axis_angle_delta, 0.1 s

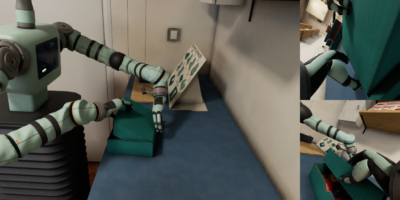R 408 -133 975, 27 60 -75, 75 36 56, 37, tips 14 15 104, 18 64 105, 3 64 105. L 554 -100 907, 19 -11 -97, 12 99 -9, 70, tips 13 2 104, 17 -81 106, 3 -81 105. Base. Camera 533 -883 1382, -2 91 -42, 100 4 2

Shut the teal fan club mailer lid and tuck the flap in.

right position: -0.3 0.0 -1.0; rotation: -0.40 -0.83 -0.39 3.9; gripper: 3.4; thumb: -0.2 0.2 0.0; index: 0.0 0.0 0.0; middle: 0.0 0.0 0.0
left position: 0.0 0.0 0.0; rotation: 0.20 -0.14 -0.97 0.1; gripper: 7.0; index: 0.1 0.0 -0.1
